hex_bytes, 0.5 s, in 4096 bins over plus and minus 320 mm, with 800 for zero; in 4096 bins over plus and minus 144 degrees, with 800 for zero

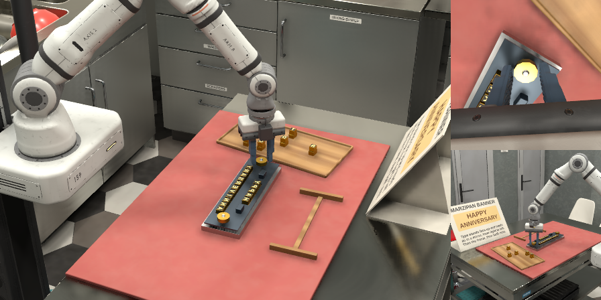R 72 1050 1632, 0 100 0, 97 0 24, 33. Base. Camera 1982, -1 53 85, 100 2 0

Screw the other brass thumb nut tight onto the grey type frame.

8308216747FF7FF861586800800800
